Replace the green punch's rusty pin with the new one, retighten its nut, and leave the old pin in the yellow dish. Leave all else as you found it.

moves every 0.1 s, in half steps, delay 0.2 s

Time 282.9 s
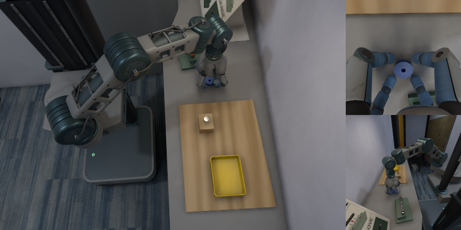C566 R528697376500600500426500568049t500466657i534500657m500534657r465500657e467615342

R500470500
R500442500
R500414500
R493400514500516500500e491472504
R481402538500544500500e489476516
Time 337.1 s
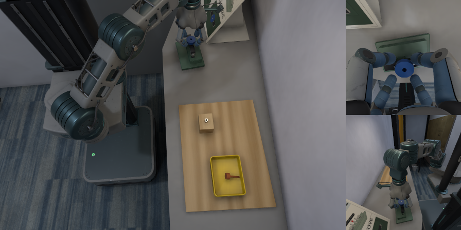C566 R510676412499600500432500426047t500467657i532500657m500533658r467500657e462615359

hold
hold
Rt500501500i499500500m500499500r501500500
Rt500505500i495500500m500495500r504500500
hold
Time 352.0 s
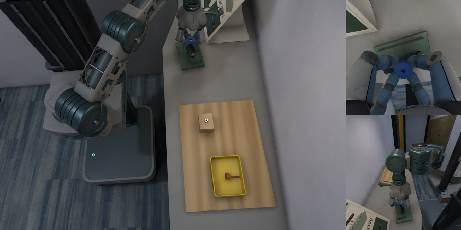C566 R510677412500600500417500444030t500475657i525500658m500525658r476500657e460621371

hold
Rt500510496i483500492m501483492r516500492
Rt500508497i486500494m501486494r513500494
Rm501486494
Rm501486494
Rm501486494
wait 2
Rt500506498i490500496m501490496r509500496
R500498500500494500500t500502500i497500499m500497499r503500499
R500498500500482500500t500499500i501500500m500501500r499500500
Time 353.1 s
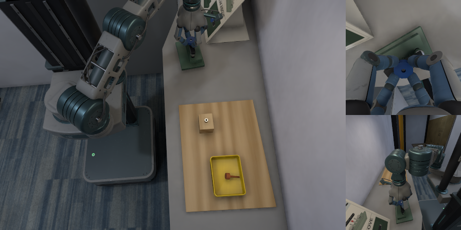C566 R510677412500600500410499457031t500475657i525500658m500525658r475500657e461621372

R500498500500464500500t500497500i503500500m500503500r497500500
R500498500502434500500t500495500i506500500m500506500r495500500
R500500498502408500500t500492499i507500499m500508499r493500499
R498500498500394500500t500495500i505500499m500505499r494500500
R498500500500392500500r497500500
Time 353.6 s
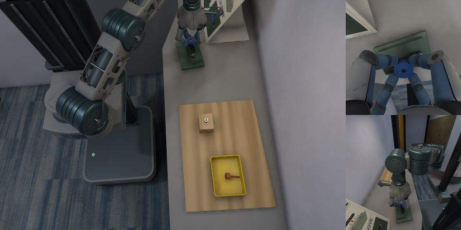C566 R510677412500600500425500434038t500472658i529500658m500528658r472500658e461620370

R498498502502392500500
R500498500502392500500
R500498500502392500500
R500498500500394502500
R500498500500394502500
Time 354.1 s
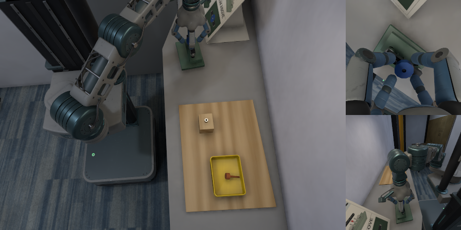C566 R510677412500600499513499401047t500467658i533500657m500533657r467500657e459620365

R500498500500392502500
R502500498500392500500
R504498497502394500500
R500498500502394500500
R500500500500394500500e505466495
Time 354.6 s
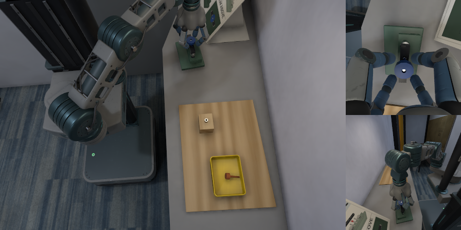C566 R510677412500600499590500457047t500467658i533500657m500533657r467500657e460617361

R500500500500392500500
R498498500500392500500
R500500498500392500500
R500498498500392500500
R500500502498392500500
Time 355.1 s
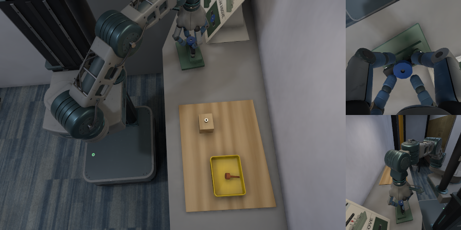C566 R510677412500600500586500551047t500467658i533500657m500533657r467500657e461612359

R500500500500392500500
R500500500500392500500
R500500500500392500500
R498500502500392500500
R498500500500392500500
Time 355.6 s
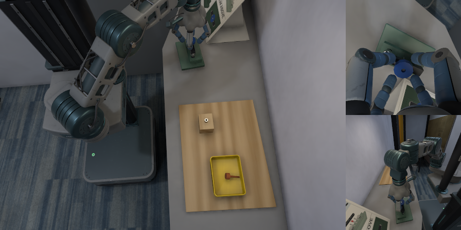C566 R510677412500600500494500600047t500467658i533500657m500533657r467500657e461612359

R500498498500392498500
R500498500500392498500
R498500502500392500500e498500502
R500500500500392500500
R500500500500392500500
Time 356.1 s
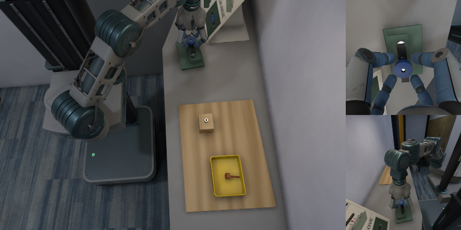C566 R510677412500600500419500558047t500467658i533500657m500533657r467500657e461612359

R500498500500392500500
R500500500500392500500
R500500500500396500500
R498500500500422500500
R498500500500450500500
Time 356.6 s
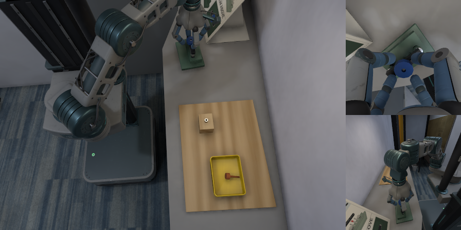C566 R510677412500600500407500464047t500467658i533500657m500533657r467500657e461611360

R500500498500466500500
R501500496500472498500
R500502498500484498500
hold
hold
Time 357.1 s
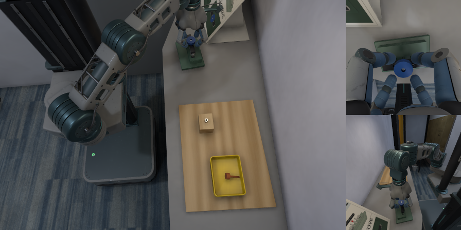C566 R510677412500600500435500424047t500467658i533500657m500533657r467500657e462622359

hold
Rt500503500i498500500m500498500r502500500
Rt500505500i495500500m500496500r505500500
Rt500505500m500496500r505500500
Rt500505500i495500500m500496500r505500500
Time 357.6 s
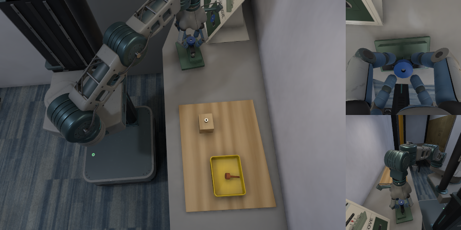C566 R510677412500600500437500423047t500467658i533500657m500533657r467500657e463622359

Rt500505500i495500500m500496500r505500500
Rt500505500i495500500m500496500r505500500
Rt500500499i498500500m500496500r502500500
Rt500502499m500499500
Rt500507497i492500496m500493497r509500496
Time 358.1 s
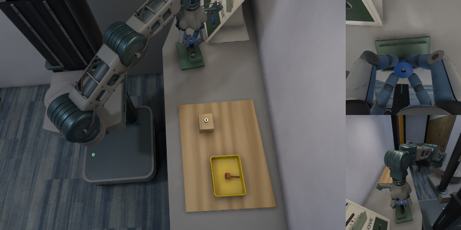C566 R510677412500600500436500423034t500474658i527500658m500527658r474500658e463622359

Rt500512495i485500493m500487494r516500493
Rt500514494i481500491m500482492r520500491
R500498500500516500500m500483492
R500498500500540500500e502492498
R500498500500568500500
R498498500500590500500e500496500
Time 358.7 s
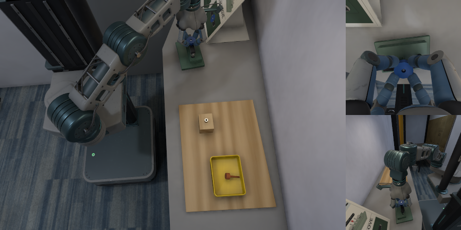C566 R510677412500600500430500428030t500476657i525500657m500525657r476500657e462622359

R498498500500602500500
R498498500500604500500
R498498500500606500500
R498498500500606500500
R498498500500604500500
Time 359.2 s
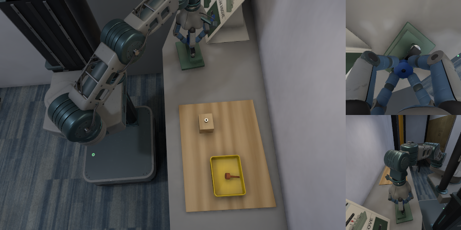C566 R510677412500600500400500505030t500476657i525500657m500525657r476500657e462619359

R498498500500604500500
R498498500500606500500
R498498500500606500500
R498498502498604500500e504490491
R498498502498604500500
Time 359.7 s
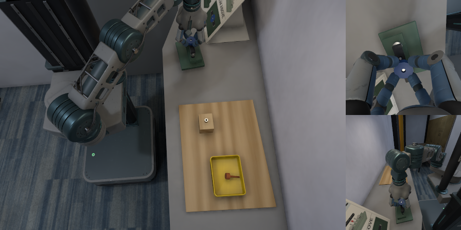C566 R510677412500600501456499590030t500476657i525500657m500525657r476500657e459622363

R498498500500608500500
R498498502500608500500e505496493
R498498502500606500500
R498498500500606500500
R498498502500606500500e503498495
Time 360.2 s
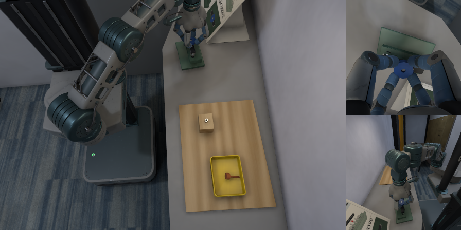C566 R510677412500600500539500592030t500476657i525500657m500525657r476500657e460620361

R498498502500606500500
R500498500502606500500
R500498502500606500500e507504493
R500498502500606500500
R500498502500606500500
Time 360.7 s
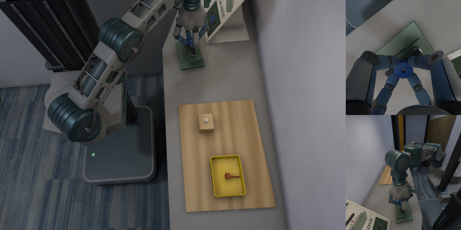C566 R510677412500600500598500519030t500476657i525500657m500525657r475500657e460620361

R500498500502606498500
R500500500502606498500
R500500500500606500500t500512495i483499492r519499490
R500500500500606500500
R500500500500600500500
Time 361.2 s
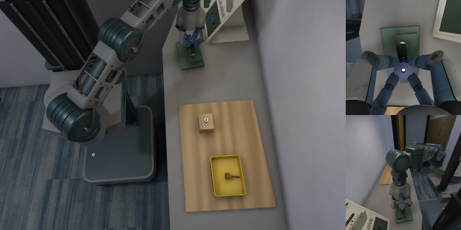C566 R510677412500600500572500431030t500476657i525500657m500525657r476500657e459621362

R500498500500592498500
R500498500500580500500
R500498500500568500500
R500498500498552500500i482499492r519499491
R500498500498538500500
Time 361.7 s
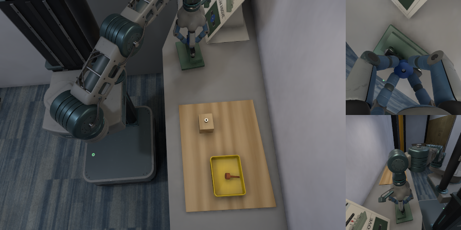C566 R510677412500600501498501400030t500476657i525500657m500525657r476500657e460621367

R500498500500522500500i483499492r519499491
Ri483499492r519499491
Ri483499492r519499491
Ri482499492r519499491
Ri482499492r519499491
R500498500500506500500i483499492r519499491
R500498500500518500500i483499492r519499491
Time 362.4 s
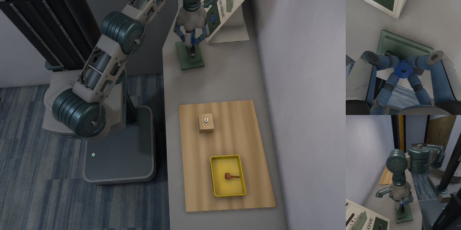C566 R510677412500600500475500403030t500476657i525500657m500525657r476500657e460621369

R500498500500528500500i483499492r519499491
R500498500500532500500i482499492r519499491
R500498500500532500500i482499492r519499491
R500498500500532500500i483499492r519499491
R500498500500532500500i483498492r519498491
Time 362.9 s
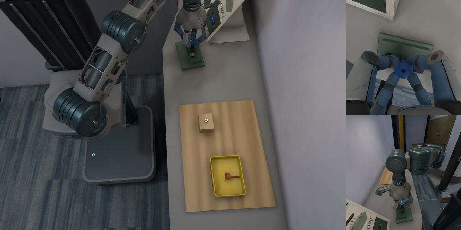C566 R510677412500600500460500408030t500476657i525500657m500525657r476500657e460621370

R500498500498532500500i483498492r519498491
R500498500498530500500i482498492m500483492r519498491
Ri483498492r519498491
Rt500511496i482498492r519498491
Ri482498492r519498491
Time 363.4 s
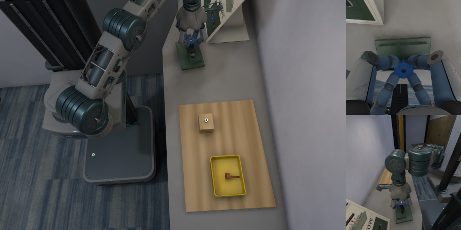C566 R510677412500600500437500423030t500476657i525500657m500525657r476500657e461621372

Ri482498492r519498491
R498498498500504500500i482498492r519498491
Ri482498492r519498491e496498491
Ri482498492r519498491e493502483
Ri482498492r519498491e492502479
R500500500500502500500i482498492r519498491e493500475
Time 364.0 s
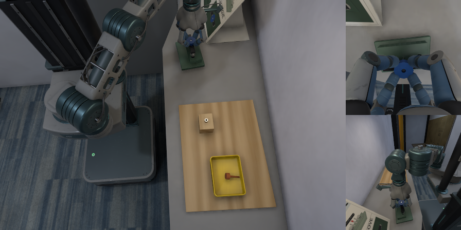C566 R510677412500600500435500424030t500476657i525500657m500525657r476500657e461621371

Ri482498492r519498491
Rt500510496i484498493m500484493r517498492e495502474
R500498498t500505498i493499497m500493497r508499497
Rt500499500i501500500m500501500r499500500
Rt500498500i503500500m500503500r497500500
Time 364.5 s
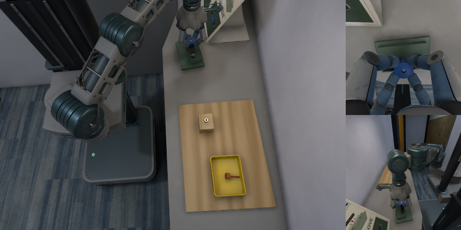C566 R510677412500600499435499424030t500476657i525500657m500525657r476500657e460620366

Rt500496500i504500500m500505500r496500500
Rt500487500i513500500m500513500r487500500
Rt500475499i522500500m500523500r477500499
Rt500480500m500518501r481500500
R498500502t500490500m500511500
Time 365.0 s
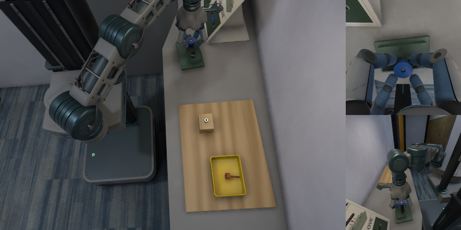C566 R510677412500600500434500425050t500466658i534500657m500534657r467500658e459621365

Rt500498500
Rr498500500
R500498500
R500494500
R500482500
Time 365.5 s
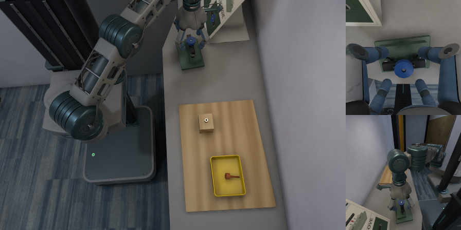C566 R510677412500600500434500425080t500450658i550500657m500549657r451500657e459621365

R498466500
R485444497
R464428493
R434434486
R407456482
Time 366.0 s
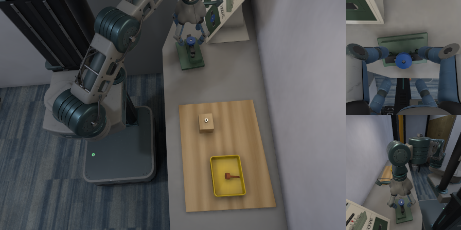C566 R508668412500600500434500425080t500450658i550500657m500549657r451500657e459614365

R400472479
R407480482e435476460
R424486486
R441490489
R460492494
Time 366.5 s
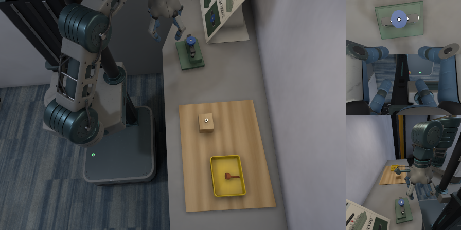C566 R486658408501600500434500425080t500450658i550500657m500549657r451500657e443602356

R477496496
R489498498
hold
hold
hold
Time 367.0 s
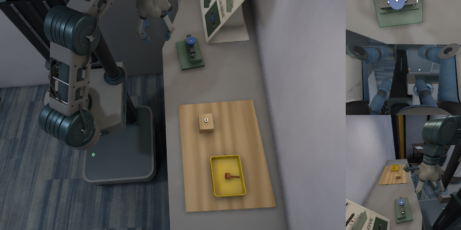C566 R478657406500600500434500425080t500450658i550500657m500549657r451500657e436600352

hold
hold
hold
R500502500
hold
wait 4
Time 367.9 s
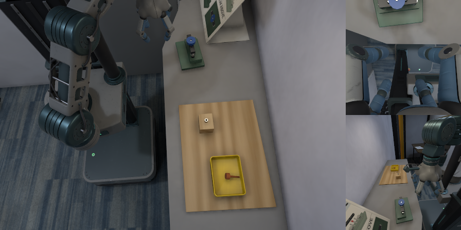C566 R478657406500600500434500425080t500450658i550500657m500549657r451500657e436601352

hold
hold
hold
hold
hold
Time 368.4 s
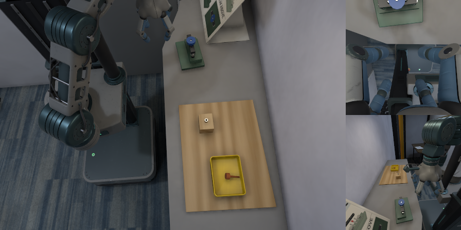C566 R478657406500600500434500425080t500450658i550500657m500549657r451500657e436601352

done
